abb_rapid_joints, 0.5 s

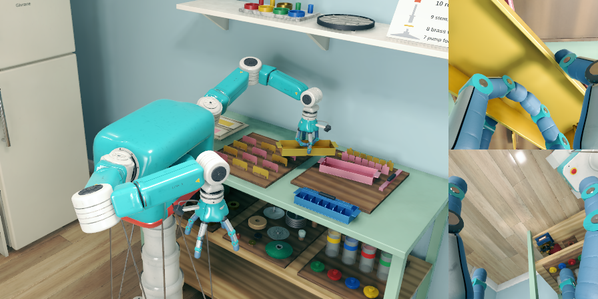R joints 86 82 -61 116 109 -98 -34, 392 -315 206, 0 0 -100, 0 100 0, 126, tips 0 -73 123, 72 0 123, 0 72 123, -72 0 123. L joints 72 107 -78 104 -75 78 -46, 365 546 109, 0 0 -100, 53 -85 0, 77, tips 0 47 123, 5 0 112, 0 -43 123, -5 0 112. Torso joints 398. Base. Camera 909 -1270 1006, -41 80 -44, 89 46 2
T_ROB_R: MoveAbsJ [86.1,82.0,-60.9,116.4,108.8,-98.1,-34.1], vmax, fine, tool0;
T_ROB_R: g_MoveTo 126.1;
T_ROB_R: Set_thumb [0.0,-72.6,123.2];
T_ROB_R: Set_index [72.4,0.0,123.3];
T_ROB_R: Set_middle [0.0,72.4,123.3];
T_ROB_R: Set_ring [-72.4,0.0,123.3];
T_ROB_L: MoveAbsJ [71.8,107.1,-77.8,103.9,-74.9,78.2,-46.2], vmax, fine, tool0;
T_ROB_L: g_MoveTo 77.1;
T_ROB_L: Set_thumb [0.0,47.0,123.0];
T_ROB_L: Set_index [4.9,0.0,112.4];
T_ROB_L: Set_middle [0.0,-43.5,123.2];
T_ROB_L: Set_ring [-4.9,0.0,112.4];
Set_torso [398.3];
Set_base [0.0,0.0,0.0];

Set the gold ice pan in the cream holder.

T_ROB_R: MoveAbsJ [86.3,82.0,-60.8,116.3,108.9,-98.2,-34.1], vmax, fine, tool0;
T_ROB_R: Set_middle [0.0,72.3,123.3];
T_ROB_R: Set_ring [-72.3,0.0,123.3];
T_ROB_L: MoveAbsJ [70.2,122.5,-83.7,110.4,-71.8,72.8,-36.1], vmax, fine, tool0;
T_ROB_L: g_MoveTo 62.5;
T_ROB_L: Set_thumb [0.0,13.1,113.3];
T_ROB_L: Set_index [1.0,0.0,109.8];
T_ROB_L: Set_middle [0.0,2.6,103.2];
T_ROB_L: Set_ring [-1.0,0.0,109.7];
Set_torso [397.2];
